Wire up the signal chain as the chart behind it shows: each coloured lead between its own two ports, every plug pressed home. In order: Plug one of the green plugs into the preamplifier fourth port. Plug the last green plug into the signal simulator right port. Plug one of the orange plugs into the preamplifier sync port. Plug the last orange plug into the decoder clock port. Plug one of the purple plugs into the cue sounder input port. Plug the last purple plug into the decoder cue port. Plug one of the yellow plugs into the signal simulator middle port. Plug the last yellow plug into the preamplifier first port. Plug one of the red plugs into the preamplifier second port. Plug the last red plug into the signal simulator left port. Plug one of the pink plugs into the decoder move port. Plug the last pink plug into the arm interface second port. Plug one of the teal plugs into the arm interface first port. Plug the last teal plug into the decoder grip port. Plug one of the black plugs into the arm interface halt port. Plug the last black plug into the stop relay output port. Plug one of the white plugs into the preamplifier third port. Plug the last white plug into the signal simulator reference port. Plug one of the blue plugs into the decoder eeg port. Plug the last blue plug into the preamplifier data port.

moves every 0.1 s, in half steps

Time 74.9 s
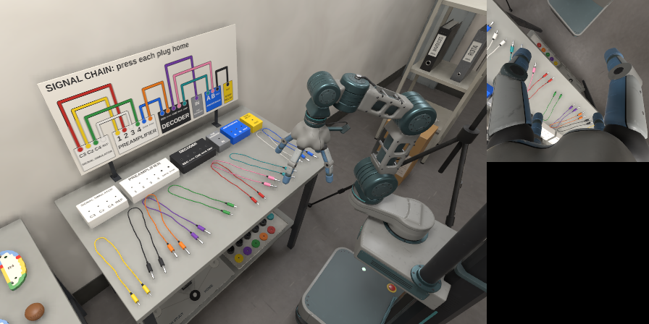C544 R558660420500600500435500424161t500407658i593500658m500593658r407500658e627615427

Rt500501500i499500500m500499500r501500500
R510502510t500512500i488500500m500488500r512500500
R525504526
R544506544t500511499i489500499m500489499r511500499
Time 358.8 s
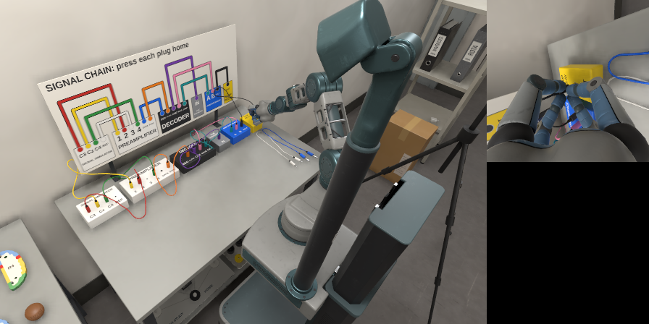C544 R530718561458568561468551420010t500482656i508500652m500512653r482500656e575624474

R498514502495500497500t500511495
R500518498493500494500t500513494i490500494m500488493r519500489
R500522498493500494500t500515492i486500491m500484490r523500486
R500522500493500494500t500518490i482500488m500480487r527500483
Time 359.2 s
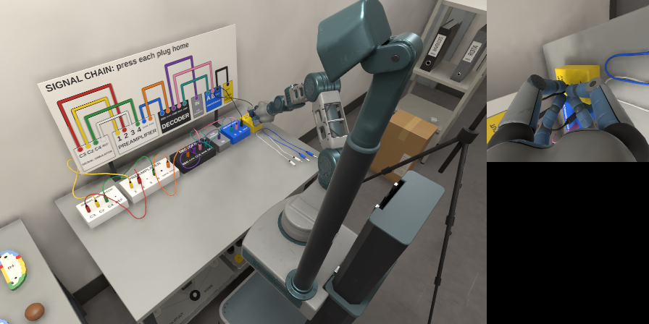C544 R529720562460570558469550419010t500483656i507500652m500511653r483500655e574624475

R503522496491500494500t500521488i479500484m500477484r531500479
R503526496489500494500t500523486i476500481m500474480r534500476
R501528496488500491500t500525484i473500478m500471477r537500472
R501532496488500491500
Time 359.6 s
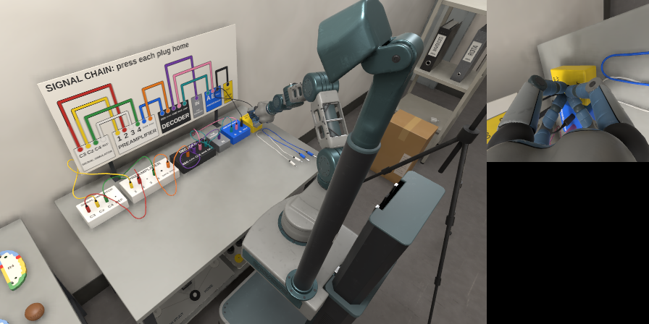C544 R530722561462575555471547416007t500485655i506500651m500510652r485500654e573625476

R500526498491500494500r535500474
hold
hold
R500510498498500500500t500523485i475500479r534500474
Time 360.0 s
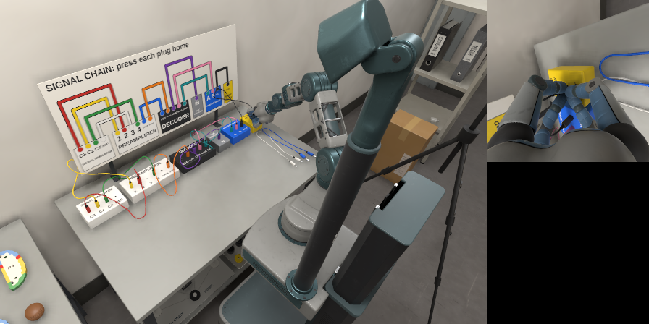C544 R530723561463576553472546416007t500485655i506500651m500510652r485500654e572625477

R500500500500500500500t500516491i484500488m500480486r526500483
R500494500t500502498i503500500m500499498r506500496
R500492500t500491503i517500506m500513505r492500503
R503486496t500490503i518500506m500514505r489500503
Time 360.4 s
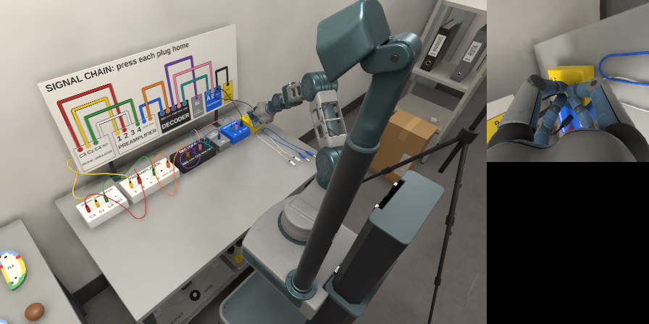C544 R530723561463576553472545415011t500483655i511500652m500513653r484500655e573625476

R506482493t500489503r488500503
R515482479m500508502r490500502
R526478463498500500500t500499500m500503501r497500501
R538468443489500494500t500502500r501500500
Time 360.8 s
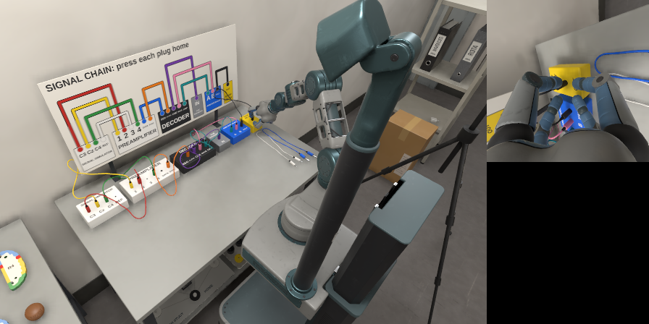C544 R533718557463576553472545416034t500473658i525500657m500525657r472500658e575620472

R548466428479498485500
R552474417466498475500r502500500
R553484413456498466500t500505500i496500500m500495500r505500500e501472467
R548492416448496463500r505500500e491486486
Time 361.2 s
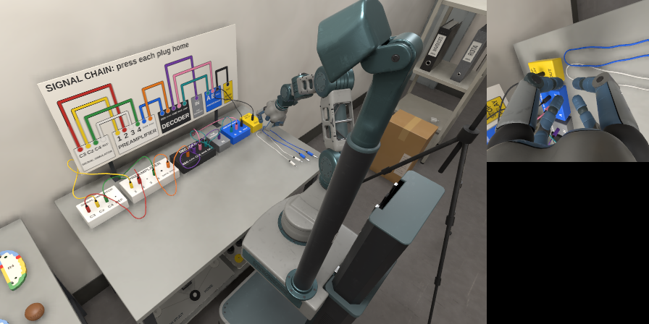C544 R544713540476591535479530407030t500476658i524500657m500525658r475500658e578612462

R547498422447496462500t500508497i489500496m500488495r511500495
R544504425447498460500t500501500i498500500m500498500r502500500
R542506425447498460500
R542510423447496460500
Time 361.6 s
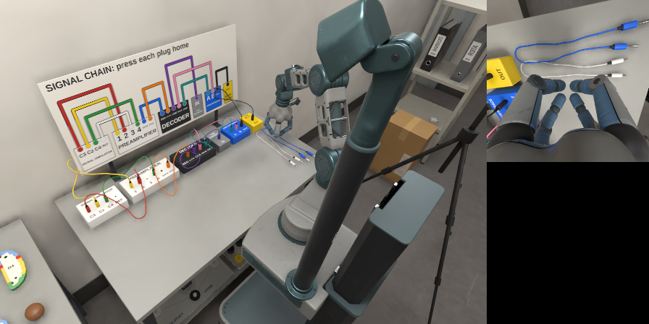C544 R554714522502600499485499401020t500480657i519500656m500519657r481500657e573612464

R545512421447496460500
R546518418450498463500
R544522417457498469500
R539524428470498477500
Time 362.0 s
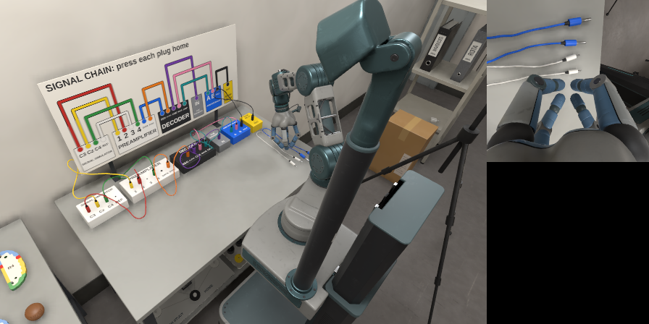C544 R564717505525591466483470406022t500479658i520500657m500520658r479500658e565616471

R530520445482500486500
R517512467491500492500
R507506487
R500502498
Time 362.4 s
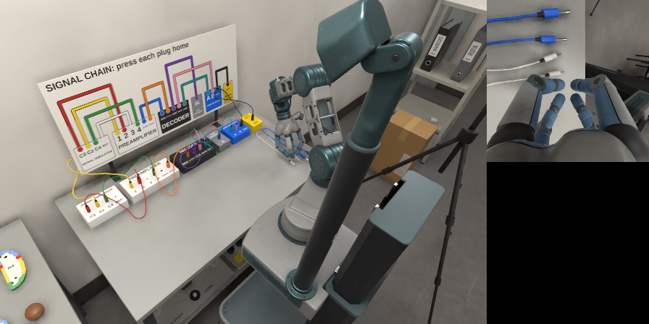C544 R569720497531586459481464409022t500479658i520500657m500520658r479500658e564617471

hold
hold
R507514506
R514528511
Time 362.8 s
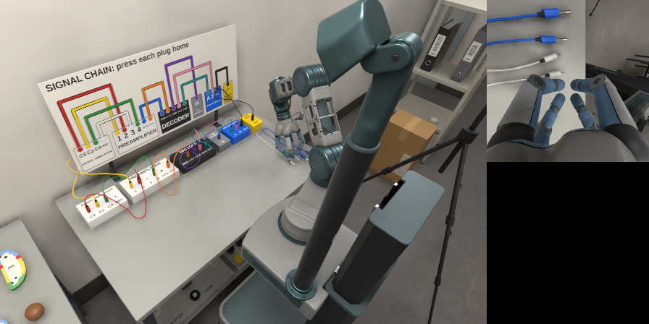C544 R569721497531586459481464409022t500479658i520500657m500520658r479500658e564618472

R516538511
R512538509
R507534506
R502526502e502520509
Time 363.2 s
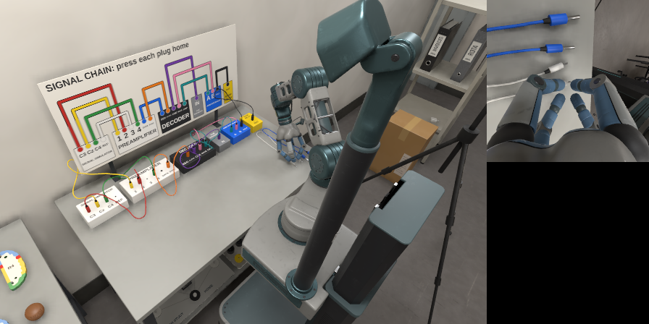C544 R572728499531586459481463409022t500479658i520500657m500520658r479500658e564622477

R500516500
R500508498
R500508500
R500510500
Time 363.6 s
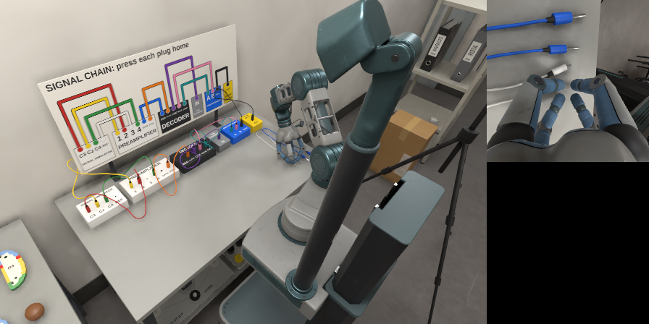C544 R572731499531586459481464409022t500479658i520500657m500520658r479500658e564624477

R500510500
R500510500
R500508502
R500506500
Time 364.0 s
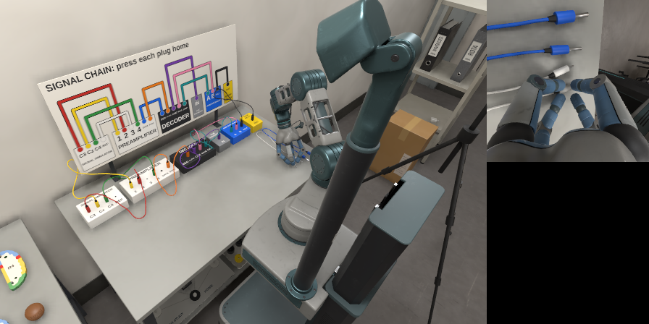C544 R572733499531586459481464409021t500480657i520500657m500520658r480500657e564625478

hold
hold
Rt500502499i496500499m500495498r503500499
R500504500t500507497i489500495m500488494r510500495
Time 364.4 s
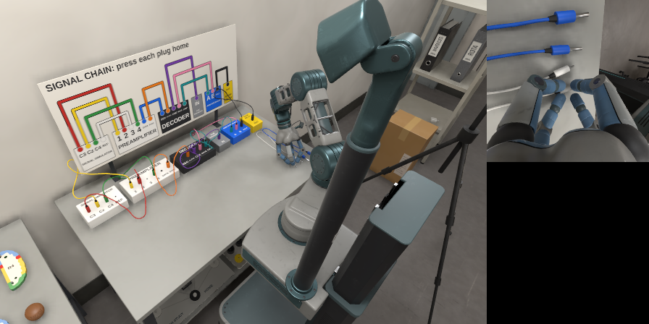C544 R572733499531586460481464409017t500482656i518500657m500518657r482500656e564625478

Rt500511494i483500491m500482490r517500491
Rt500510495i485500492m500484492r517500491
Rt500505498i496500498m500496499r509500496
Rt500502500i502500501m500502502r504500499
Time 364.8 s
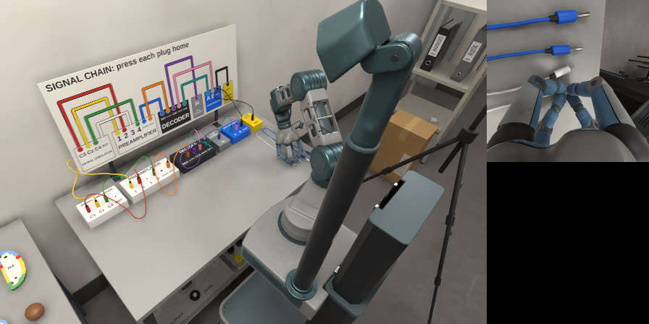C544 R572733499531586459481464409008t500484656i511500653m500510653r484500655e564626478

R500500500t500505498i496500498m500497498r509500496
Rt500511495i488500494m500489493r517500491
Rt500514492i483500490m500483490r522500487
Rt500511495i489500494m500489494r517500491
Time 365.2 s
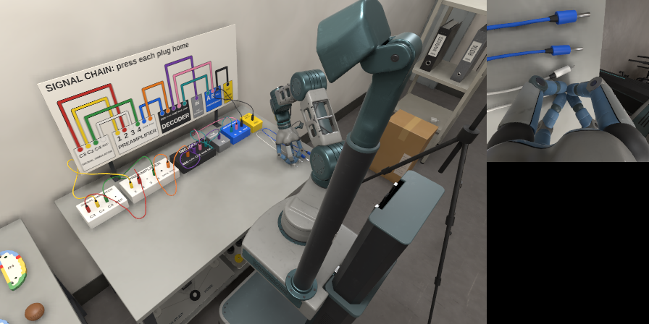C544 R572733499531586459481464409005t500485655i510500653m500509653r485500655e564626478

Ri489500494m500489494
Rt500510495
Rt500512494i486500492m500487492r519500489
Rt500511494i488500493m500489493r517500490
hold
R498498498
R491480494
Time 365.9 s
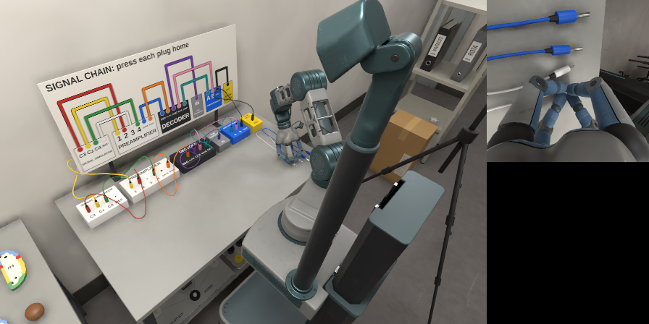C544 R572733499531586459481464409005t500485656i510500653m500509653r485500656e564625478

R478460489502500502500
R452446478507500506500
R428440463512500511500
R410440451517498516500t500511495i487500492m500486492r518500490
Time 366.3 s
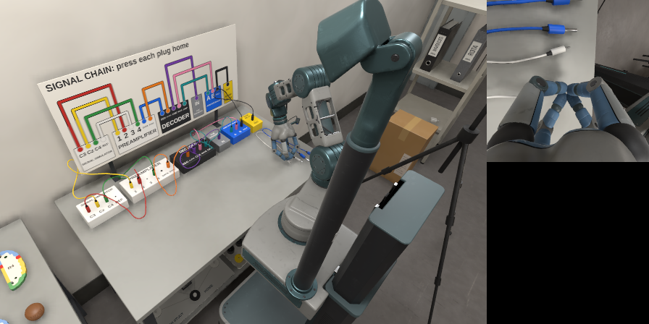C544 R562723495528589464483468407004t500486655i510500653m500509653r486500655e564616469

R401442445521498519500t500514493i482500489m500482489r522500487
R396446442522500521500t500517490i479500485m500479485r526500482
R392448441523500525500t500519488i475500482m500475482r530500479
R392448441525500528500t500522485i472500478m500472478r533500474
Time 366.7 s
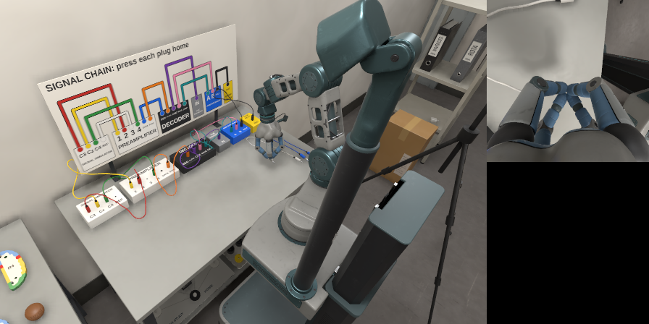C544 R540712483515597481488482402003t500486655i509500653m500508653r486500655e566604451

R394448441527498528500t500524483i469500475m500470475r536500471
R394448441529498528500m500470475
R394448441529498528500
R394450439530498531500t500522485i472500478m500472478r534500474
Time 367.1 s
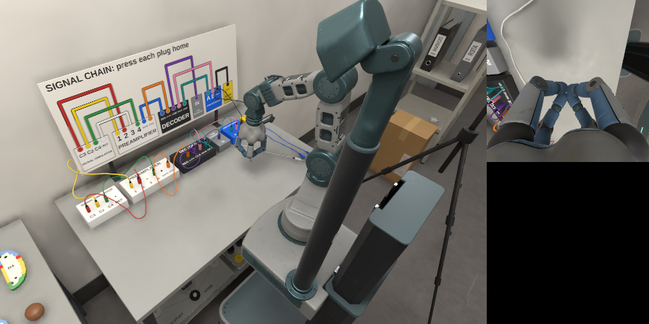C544 R517701472496600502491502400002t500486655i509500653m500508653r486500655e572598436

R394450441530498531500t500519488i475500482m500476482r531500478
R396450442530498531500t500514492i482500488m500483488r524500485
R394452441533498529500t500509495i489500494m500490494r516500491e495500497
R391460443533498529500t500510494i487500492m500488492r518500489e465500501
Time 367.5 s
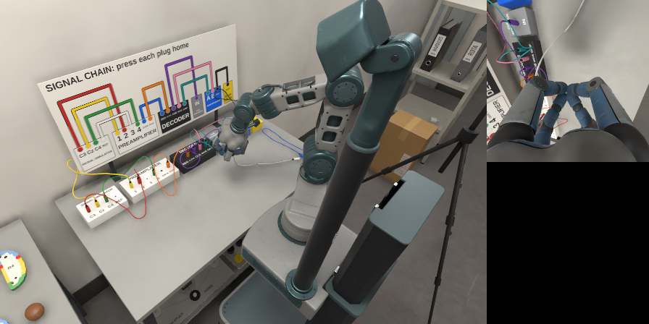C544 R494690460474593525489523403003t500486655i510500653m500509653r486500656e574598432

R389470444533498529500t500513493i483500489m500483489r523500486e435502497
R381490451533498529500t500516490i479500485m500479485r526500482
R378510456531498529500t500519488i475500481m500475482r530500478
R379530465531498529500t500521486i472500478m500472478r533500474
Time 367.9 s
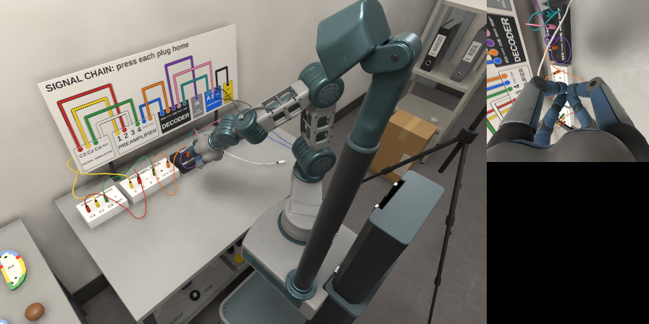C544 R469687450456578544484541410003t500487655i509500653m500508653r486500656e556599430

R381546471529498526500t500524484i469500475m500470475r537500471
R384560480528498524500
R386566487528498524500t500523484
R388568499524498521500e370590438
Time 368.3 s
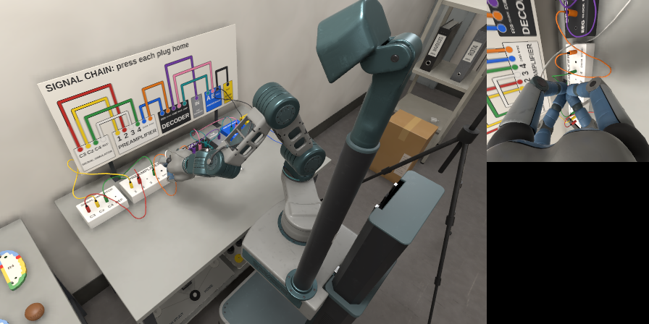C544 R444697445443559557476555420002t500487655i509500653m500508653r486500656e526610416

R391568512521498519500e383600455
R409566536515500515500
R428562551512500511500
R458558544
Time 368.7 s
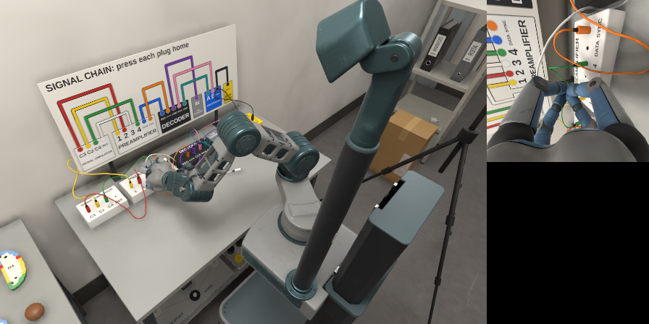C544 R424710451437545563470561427002t500487655i509500653m500508653r486500656e504628410

R482552527
R496536511
R501522506t500521486i472500478m500473478r534500474
R501514504t500516490i479500485m500479485r527500481
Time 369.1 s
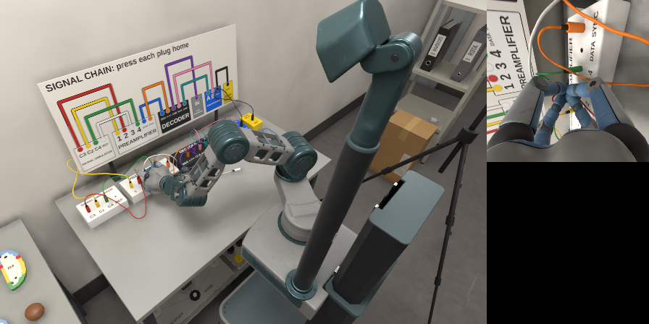C544 R421718454437544564470562427002t500487655i509500653m500508653r486500656e499635410

R502512502t500511494i486500491m500486491r520500488
R502512502t500509496i489500494m500490494r516500491
R500512500i489500493
Rt500512493i484500490m500485490r520500487
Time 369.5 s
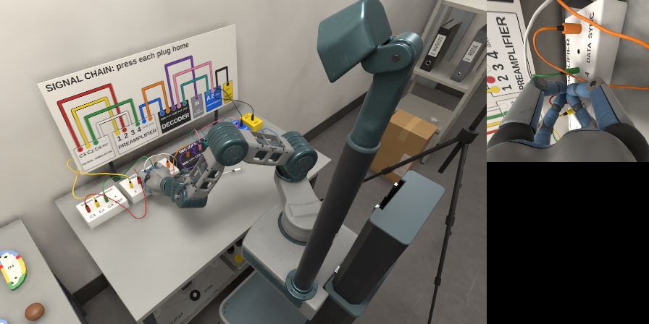C544 R421719454437544564469562428003t500486655i510500654m500509653r486500656e498636410

Rt500515491i480500487m500481487r525500484
R502508502t500517489i477500483m500477484r528500480
Rt500520487i473500480m500474480r532500477
Rt500522485i470500476m500471477r535500473
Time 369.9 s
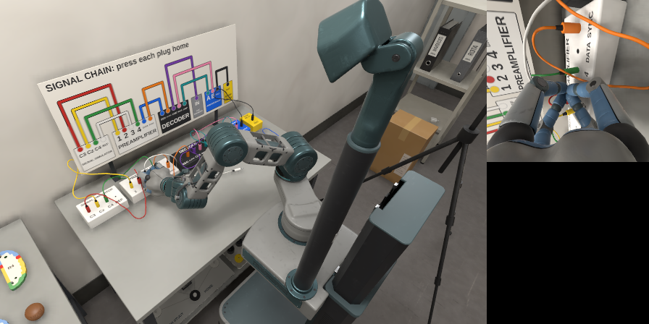C544 R421719454437543564469562428002t500487655i509500653m500508653r486500656e498636410

R502502502t500523484i469500475m500470475r537500471
R502494502
R502490502
R501492504500500500500t500521486i472500478m500473478r534500474
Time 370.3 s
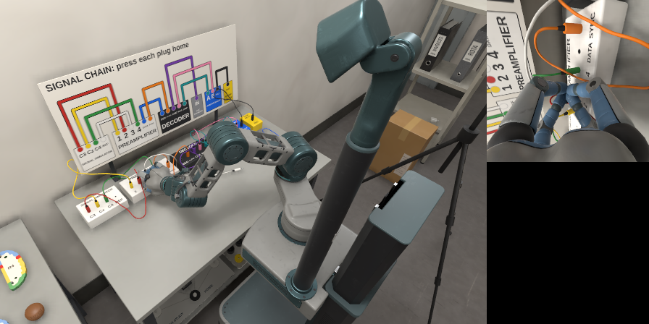C544 R421718454437544564470562427002t500487655i509500653m500507653r486500656e499635411

R503500505t500516490i478500485m500479485r527500481
R501506504t500511494i486500491m500487492r520500488
R500510500t500509495i489500493m500490493r516500490
R500512500m500490493
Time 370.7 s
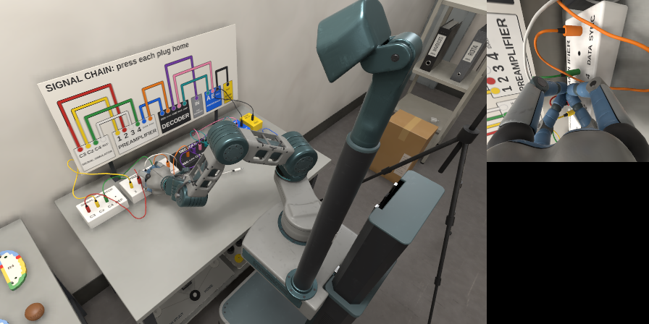C544 R422719455437544564470562427003t500487655i510500654m500508653r486500656e499636411

R500508500
hold
R500502500
Ri488500493m500488494r517500491
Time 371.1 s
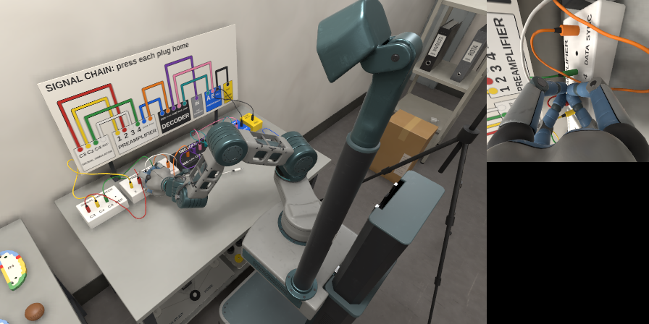C544 R422720455437544564470562427003t500487655i510500654m500509653r486500655e498636411

Rt500512493i484500489m500484490r521500487
R500502500t500516490i478500485m500479485r527500482
R500506500t500519488i474500481m500475482r531500478
R500512498t500522486i471500478m500472478r534500474
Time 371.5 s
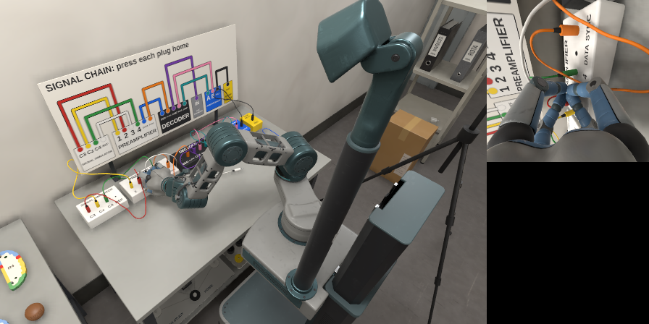C544 R422721455437544564470562428002t500487655i510500653m500508653r486500656e498637410

R501516496t500524483i468500474m500469474r537500470
R501516496t500524484i469500475m500470476r537500471
Rt500517489i477500483m500479484r528500480
R500508498t500504498i495500497m500497498r510500495
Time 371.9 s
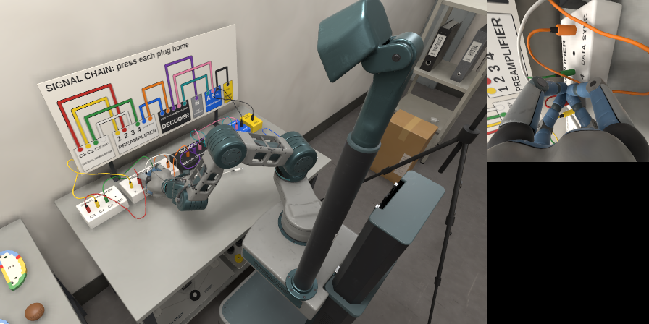C544 R422722454437543564469562428002t500487655i510500653m500508653r486500655e497638410

R500502498t500494502i510500504m500512504r495500501
R500494500495500495500t500492502i512500504m500513504r493500502
R497482505481500482500t500492503i513500505m500510504r491500503e521446537
R494474511466500464500t500496501i512500504m500505502r495500502e535416568
